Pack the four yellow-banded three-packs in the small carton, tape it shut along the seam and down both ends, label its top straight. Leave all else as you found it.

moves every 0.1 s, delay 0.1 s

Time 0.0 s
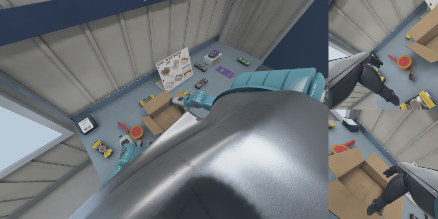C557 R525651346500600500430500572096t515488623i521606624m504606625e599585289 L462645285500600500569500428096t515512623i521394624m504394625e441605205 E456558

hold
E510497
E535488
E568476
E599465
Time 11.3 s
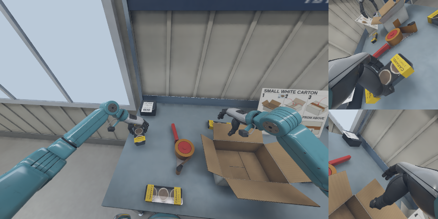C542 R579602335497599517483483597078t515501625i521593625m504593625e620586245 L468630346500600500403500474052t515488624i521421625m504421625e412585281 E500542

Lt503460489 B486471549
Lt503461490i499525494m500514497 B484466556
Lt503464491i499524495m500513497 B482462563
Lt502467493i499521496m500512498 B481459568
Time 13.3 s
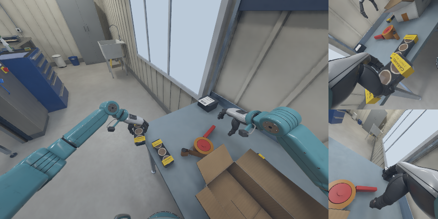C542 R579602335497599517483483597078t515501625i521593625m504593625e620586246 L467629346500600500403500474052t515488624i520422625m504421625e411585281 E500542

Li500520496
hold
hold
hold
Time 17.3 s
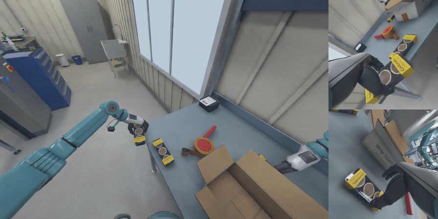C542 R637633298492598519408500462078t515501625i521593625m504593625e631571240 L467629346500600500403500474052t515488624i521422625m504421625e412585279 E500542

R501530501500499500500
R501526501500499500500
R500520500
R500512500
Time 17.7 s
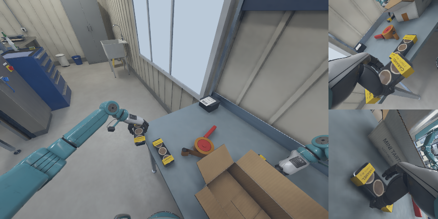C542 R637645298491598519408500460078t515501625i521593625m504593625e627576245 L467629346500600500403500474052t515488624i521422625m504421625e412585279 E500542

R500506500
hold
R500500500
hold
Rt500501500i500497500m500497500
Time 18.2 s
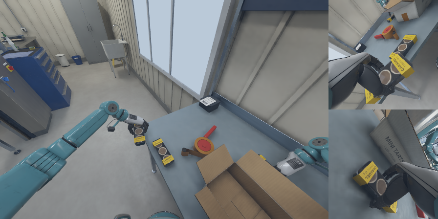C542 R637647298492598519408500460078t515501625i521593625m504593625e626578247 L467629346500600500403500474052t515488624i521422625m504421625e412585279 E500542

Rt500506500i500491500m500492500
Rt500510500i500487500m500488500
Rt500510500i500488500m500488500
Rt500509500i500495500m500490500
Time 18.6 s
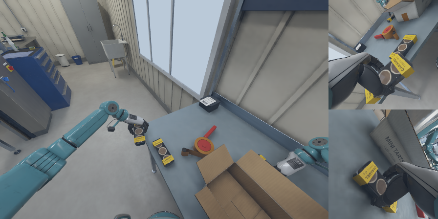C542 R637647298492598519408500460061t515508625i521582625m504584625e626578247 L467630346500600500403500474052t515488624i521422625m504421625e412585279 E500542

Rt500504500m500495500
Rt500505500i500495500m500498500
Rt501523497i500484498m500493498 Lt501468493
Rt503539491i499474494m500487496
Rt503543488i499472493m500485496
R500497500t504545486i499469491m500482495 L500496500
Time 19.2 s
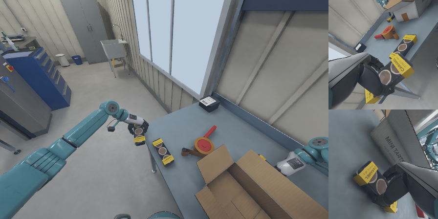C542 R637647298492598519408500460052t515511625i521578625m504579625e626578247 L467630346500600500403500474052t515488624i521422625m504421625e412585279 E500542

R500483500 L500477500
R500467500 L500456500
R497457500t503541488i499471492m501484496 L500445500
R493455501500501500500t502535491i500475494m501486496e514479485 L499445500
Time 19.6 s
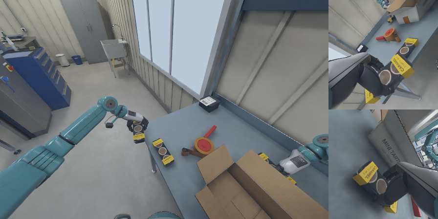C542 R637640298492598519408500460051t515512625i521578625m504578625e629575244 L468620346500600500403500474052t515488624i521422625m504421625e410582281 E500542

R487454503500502500500t501530494i500479496m501488498e513478485 L500445500
R481452504500503501500t501526496i500481497m500489498e511479486 L500448500
R476452505500504501500t501523496i499483497m500490498e509482489 L500467500
R474452506500505501500t501521497i499485497m500491498e508481492 L500488500
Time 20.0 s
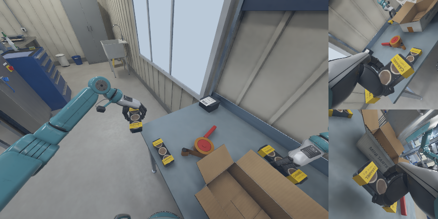C542 R632621299493598520407501463052t515511625i522578626m504578626e634566237 L467598346500600500403500474052t514488624i521422625m504421625e409573286 E500542

R473453506500505501500
R472453506500505501500t502531494i499480496m500489497
R469455507500505501500t503541489i499475493m500486496
R466458508500505501500t504544488i499472493m500485496
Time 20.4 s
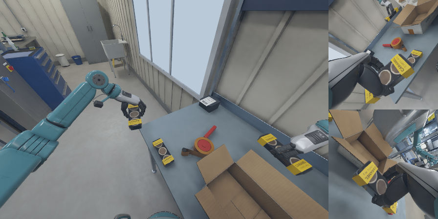C542 R621601301494598520405501469052t515510624i521577625m504578625e637559234 L468595346500600500403500474052t514488624i521422625m504421625e409572287 E500542

R462462509500505501500i500472492
R458467510500506501500t503542489i500473493m501485496
R454473511500507501500t503539490i499475493m501486496
R450479512500507501500t502534493i499478495m501488497
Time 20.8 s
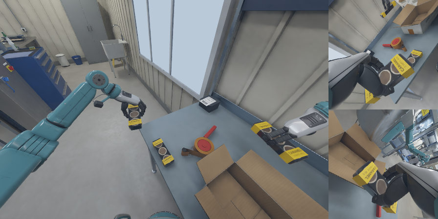C542 R605585305496598520403501477052t515511624i522577625m504578625e638554237 L468595346500600500403500474052t514488624i521422625m504421625e409572287 E500542

R448486513501507501500t502530495i499481496m500489498
R447490513501508501500t502528496i500482497m500490498
R446494513500508501500t502526496i499483497m500491498
R445496513500507501500t502525496i499484497
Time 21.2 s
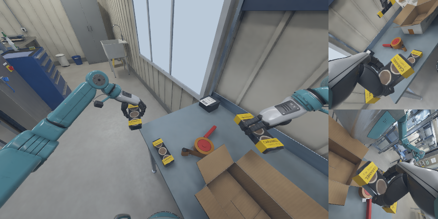C542 R584578310498598520401501488052t515510625i521577625m504577626e634559248 L468595346500600500403500474052t514488624i521422625m504421625e409572287 E500542

R445499513501507501500t502528495i499483496
R446501513501508501500t502535492i500478495m500488497
R446504512500508501500t503540490i500475493m500486496
R446506513500508501500t503541489i499474493
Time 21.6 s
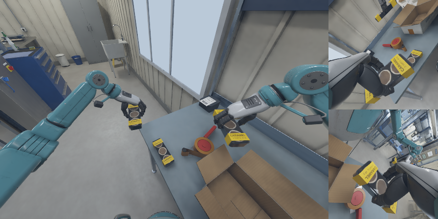C542 R561577315500598521400501499052t515510624i521577625m504578626e625565264 L468595346500600500403500474052t514488624i521422625m504421625e409572287 E500542

R447511513501507501500
R448515512501507500500t503539490i499475493
R450520511501508500500t502536492i500477495m501487497
R451523512501508501500t502532493i500479495m501489497
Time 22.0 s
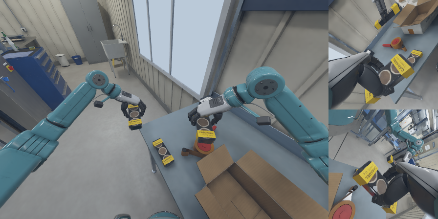C542 R539581320502598520400501509052t515511625i520577625m504577625e612571277 L468595346500600500403500474052t514488624i521422625m504421625e409572287 E500542

R453527511500507501500t502529494i500481496m501490497
R454530511500507500500t501526496i500483497m500491498
R455532511500507500500t501525496i500484497 Lt503468493
R458531510501507500500t501526496
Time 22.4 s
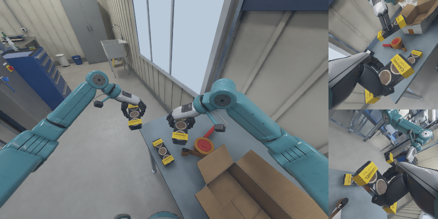C542 R519592325505598520402500520052t515510624i521577625m504577625e597577284 L468595346500600500403500474052t514488624i521422625m504421625e409572287 E500542

R474521506t501528496i499483497
Rt502533493i499479495m500489497
Rt503538491i499476494m500487496
Rt503540490i499475493
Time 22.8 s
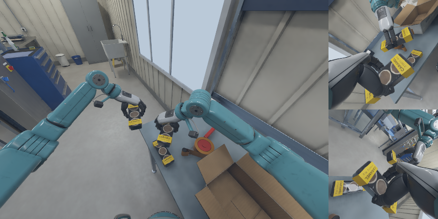C542 R508600328506598520404500526052t515510624i521577625m504577625e588581286 L468595346500600500403500474052t515488624i521422625m504421625e409572287 E500542

Rt503541490m501486496
Rt503540490
R500500500t503537491i500477494m501487496 B500500499
Rt503535493i500478495m500488497 B498499494
Rt502533493i499480495m500489497 B495498485
